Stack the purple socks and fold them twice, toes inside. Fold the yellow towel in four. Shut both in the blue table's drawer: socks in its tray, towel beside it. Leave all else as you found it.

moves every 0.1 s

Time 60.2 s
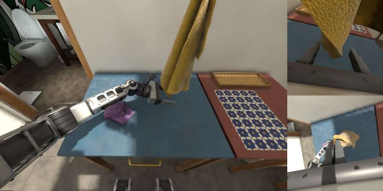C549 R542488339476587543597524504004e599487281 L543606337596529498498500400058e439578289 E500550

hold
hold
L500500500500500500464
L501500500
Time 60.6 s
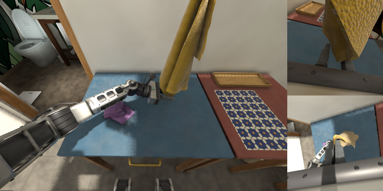C549 R542488339476587543597524504004e599487281 L543606337596529498498500400019e439578289 E500550

L501500500500500500490
L501500500500500500490
L501500500500500500492
L500500500500500500495
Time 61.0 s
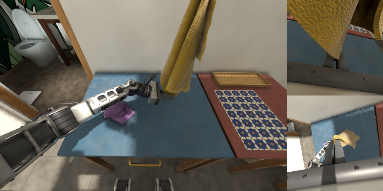C549 R542488339476587543597524504004e599487281 L544606337596529498498500400003e440578289 E500550

hold
hold
hold
hold
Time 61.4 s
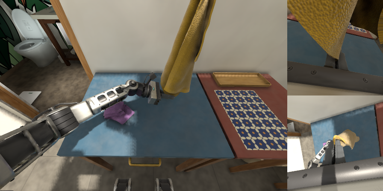C549 R542488339476587543597524504004e599487281 L543606337596529498498500400003e440578289 E500550

L500500500500500500490
hold
hold
hold
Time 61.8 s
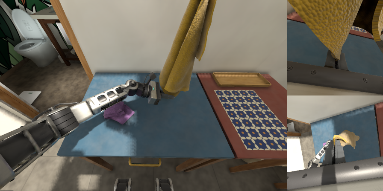C549 R542488339476587543597524504004e599487281 L543606337596529498498500400003e440578289 E500550

hold
hold
R506505497499500501500 L493493498500500504500
R513510492498500502500 L483485495500500509500
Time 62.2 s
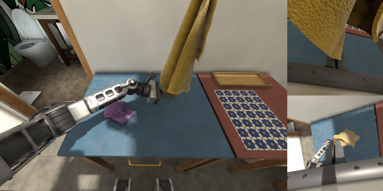C549 R544490338476587543597525504004e600487280 L541604337595533499498500400003e438576289 E500550

R522517487497499502500 L472476492500501515500
R527522483495499502500 L464470488500501519500e456448519
R530524482494499503500 L460467487500500521500
R530524481495499503500 L460467487500500522500
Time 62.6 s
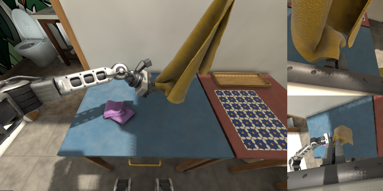C549 R556499331472589537596529503004e611495275 L526591332582557499498500400003e420557296 E500550

R530525481495499503500 L461468486500500522500
R529527481494499503500 L461468486500500521500
R528529481494498502500e523521476 L462470485500501520500
R527532480495498502500 L464472483499501519500
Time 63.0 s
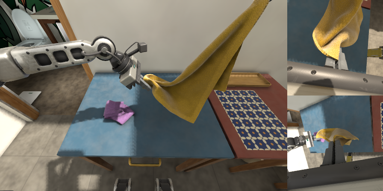C549 R568511323468590529594533503004e622505266 L510578326561579499498501400003e411536297 E500550

R525535479495499502500 L467474481499500518500
R524538479494499501500 L470476479500500517500
R523540479494498501500 L471478477500501517500
R522542478494498501500 L472479476500501516500
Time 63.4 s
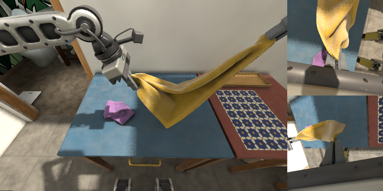C549 R578528313465591521594535503004e630516253 L497568317540592500498501400003e406524295 E500550

R522543478494499501500 L472480476500500515500
R522543478494499501500 L473480476499500515500
R521543478494498501500 L473480476499501515500e498475493
R521541479495498501500 L474481477500501515500
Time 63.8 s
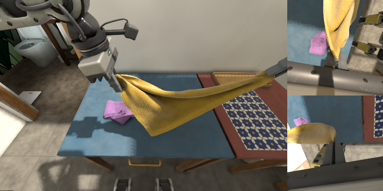C549 R587547304463592512593537502004e634525238 L485560306520598500498500400003e404514292 E500550

R517533482496499500500 L479485481500500512500
R512524488497500500500 L485489487499500509500
R506513494498500500500 L492494493
R502504498499500500500
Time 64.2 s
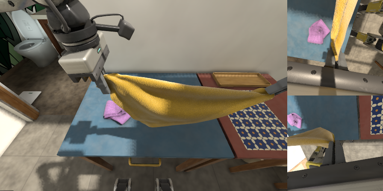C549 R592556299463592509593537501004e634528230 L479556302509600500498500400003e404509290 E500550

hold
R500499501 L500500501
hold
hold
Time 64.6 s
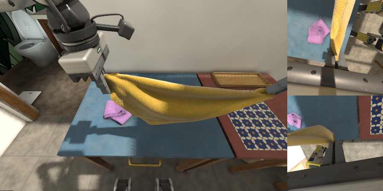C549 R592556299463592509593537501004e634528230 L479556302509600499498500400003e404509290 E500550

hold
hold
hold
hold
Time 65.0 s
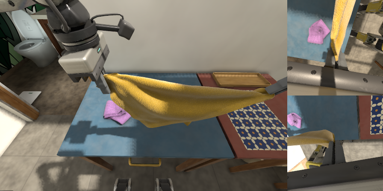C549 R592556299463592509593537501004e634528230 L479556302509600500498500400003e404509290 E500550

hold
hold
hold
hold
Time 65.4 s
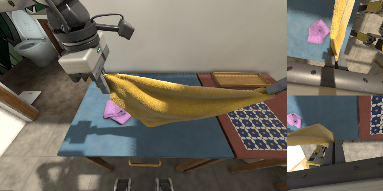C549 R592556299463592509593537501004e634528230 L479556302509600500498500400003e404509290 E500550

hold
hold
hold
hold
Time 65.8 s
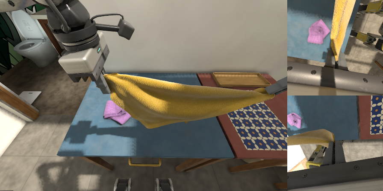C549 R592556299463592509593537501004e634528230 L479556302509600500498500400003e404509290 E500550

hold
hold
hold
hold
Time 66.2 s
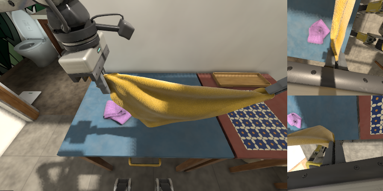C549 R592556299463592509593537501004e634528230 L479556302509600500498500400003e404509290 E500550

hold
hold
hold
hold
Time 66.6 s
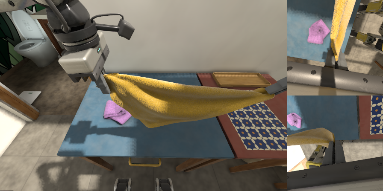C549 R592556299463592509593537501004e634528230 L479556302509600500498500400003e404509290 E500550

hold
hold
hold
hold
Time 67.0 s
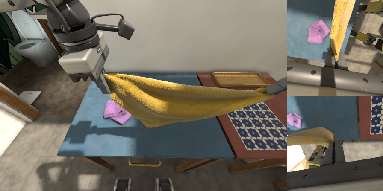C549 R592556299463592509593537501004e634528230 L479556302509600500498500400003e404509290 E500550

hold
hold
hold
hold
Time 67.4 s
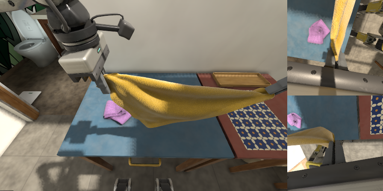C549 R592556299463592509593537501004e634528230 L479556302509600500498500400003e404509290 E500550

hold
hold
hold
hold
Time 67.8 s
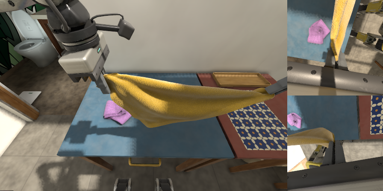C549 R592556299463592509593537501004e634528230 L479556302509600500498500400003e404509290 E500550

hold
R500501500 L500501500
R500507504 L500506504
R500514508 L500514508
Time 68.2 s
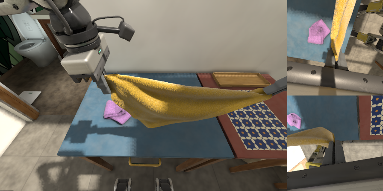C549 R592558301463592509593537501004e634528230 L479558303509600500498500400003e404509290 E500550

R501523514 L500523514
R501529519 L500529519501500500500
R501532524 L500532523
R500531526501500500500 L500531526502500500500
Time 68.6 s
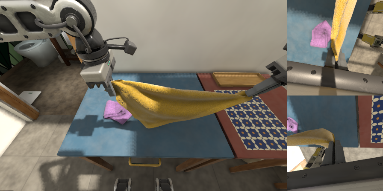C549 R592570309463592508593537501004e634528235 L479570311509600500498500400003e405515292 E500550

R500530529502500500500 L500530530503500500500
R501528532 L501528533503500500500
R501527535502500500500 L501528535504500500500e508509507
R501528536502500500500e494499531 L500527536505500500500e508510506
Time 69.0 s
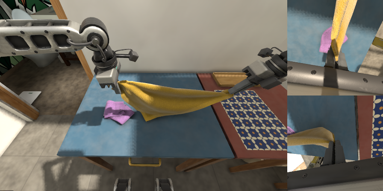C549 R592583323463592510593537502004e633528246 L480583326508600505498505400003e408521296 E500550

R500528536503501500500 L500527536505500500500e509513507
R500527536503501500500 L500528535506500499500e510514507
R501529535503500500500 L501528535507500499500
R501528535504500500500 L501528535507500500500
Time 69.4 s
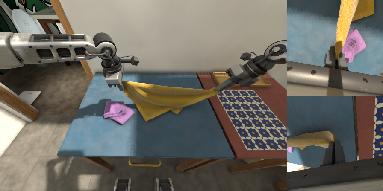C549 R593593337463592513593537503004e629529260 L480593339509599512498512401003e412527299 E500550

R501529534504500500500 L501529535507500500500
R500529534503501500500 L501529534508500500500
R500528533503501500500 L500528533508500499500
R500526532504500500500 L500526533508500499500
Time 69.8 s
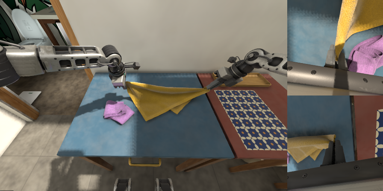C549 R593607353463591518593537505004e622535273 L480607356509597523498523403003e418534301 E500550

R501523531504500500500 L500523532508500500500
R501521530504500499500 L501520530508500500500
R501519529504500499500 L501518529507499500500
R500516528503500500500 L500516528507499500500
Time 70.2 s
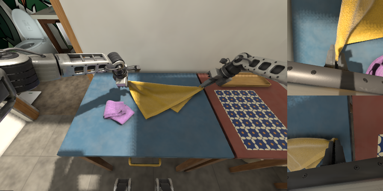C549 R593616366463590523593536507004e612542284 L481616369509594533498533406003e425541303 E500550

R501512522502501500500 L501512522506500499500
R501509515502501500500 L500508515
R501504508 L500504508502500500500
hold
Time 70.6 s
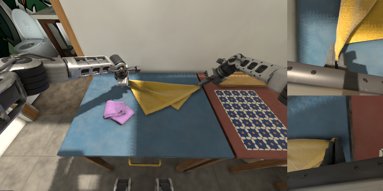C549 R593619372463590525593536507004e603547291 L481619374510592537498537407003e430544304 E500550

R501500500
hold
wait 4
L500500500500500500510
L500499500500500500506
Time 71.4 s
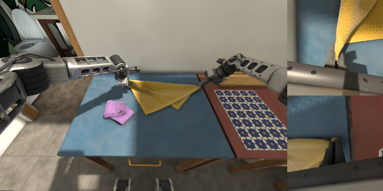C549 R593620372463590525593536507004e603547291 L481619374509592537498537407011e430544304 E500550

hold
hold
L500499499500500500520
L500498499
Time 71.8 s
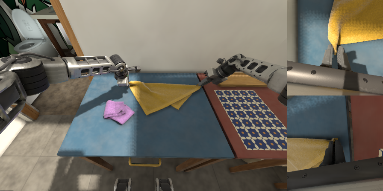C549 R593620372463590525593536507004e603547291 L481619374509592537498537407027e429544304 E500550

R500500500500499500500 L499494498500500500508
L498482495
L500472490
L506470481498501501500
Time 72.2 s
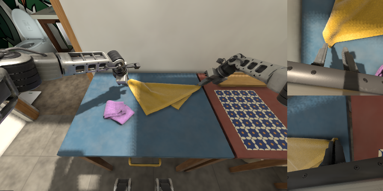C549 R593620372463590525593536508004e602547291 L480612372509592537498537407035e426540304 E500550

L513475473494502501500
L522485466491502502500
L528495460489503503500e514491506
L532500457489504503500
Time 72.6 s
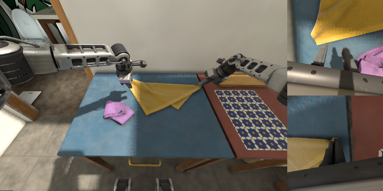C549 R593619372463590525593536508004e602547291 L489605357508596526494526404035e426534305 E500550

L530502457489506503500
L528506457490508504500
L527511457492510504503
L526515457494513503500
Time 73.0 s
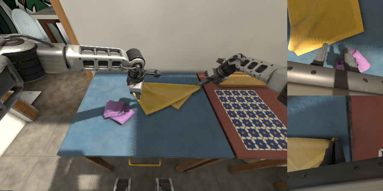C549 R593619372463590525593536508004e602547291 L500606341505599513484514402037e434534306 E500550

L522517460495514503500
L517514468496511503500
L512510479497508502500
L506505490
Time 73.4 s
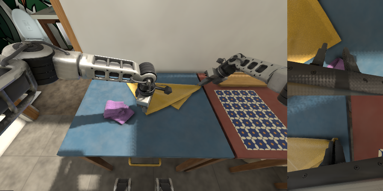C549 R593619372463590525593536508004e602547291 L509613325501600505465506406038e440538307 E500550

hold
hold
L500503501
L500508500
